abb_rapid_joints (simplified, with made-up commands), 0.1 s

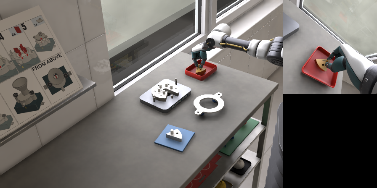R joints 23 46 57 40 -52 3, 474 -652 38, 0 0 -100, 90 -43 0, 0, tips 16 36 124, 17 57 126, 7 45 62, -10 43 56, -22 42 51. Torso joints 448. Base. Camera 272 897 972, 26 -78 -57, -96 -26 -8
MoveAbsJ [22.8,46.4,57.2,39.7,-51.6,3.4], v10, fine, tool0;
g_MoveTo 0.3;
Set_thumb [16.2,35.6,124.3];
Set_index [16.8,57.1,125.7];
Set_middle [6.6,44.7,62.4];
Set_ring [-10.5,42.7,56.1];
Set_little [-22.0,41.8,50.6];
Set_torso [448.2];
Set_base [0.0,0.0,0.0];

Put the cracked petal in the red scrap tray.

MoveAbsJ [22.8,46.5,57.2,39.7,-51.7,3.4], v10, fine, tool0;
g_MoveTo 0.0;
Set_thumb [15.7,34.6,124.3];
Set_index [16.8,57.7,125.7];
Set_middle [6.6,44.2,63.1];
Set_ring [-10.7,43.0,56.0];
Set_little [-21.6,41.8,50.5];
Set_base [-0.1,0.0,0.0];
